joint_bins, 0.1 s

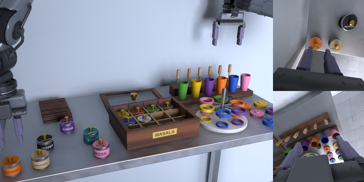R joints 10 2 -45 105 21 -112 24, 377 -5 217, 0 0 -100, 0 -100 0, 94. L joints -28 82 -97 62 36 16 -64, -137 726 96, 0 0 -100, 24 -97 0, 32. Torso joints 754. Base. Camera -786 469 479, 92 -8 -37, -8 -100 0

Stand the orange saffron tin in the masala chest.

128 128 128 128 128 128 128 255 129 125 129 124 124 126 127 75 128 128 128 128
